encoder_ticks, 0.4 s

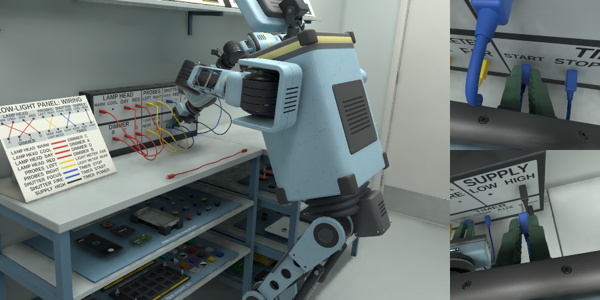R joints 144 45 -117 108 72 -62 -110, 601 -230 1084, 63 -1 -78, -1 -100 0, 11. L joints 116 -13 -117 58 56 -70 -100, 659 -66 935, 73 18 -66, 0 -96 -26, 11. Torso joints 438. Base. Camera -548 1260 1338, 55 -79 -27, -81 -58 5
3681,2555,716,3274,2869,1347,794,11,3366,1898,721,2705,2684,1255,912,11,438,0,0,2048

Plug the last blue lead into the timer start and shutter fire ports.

3682,2554,717,3271,2872,1346,791,0,3386,1899,695,2725,2693,1269,934,0,436,1,0,2048
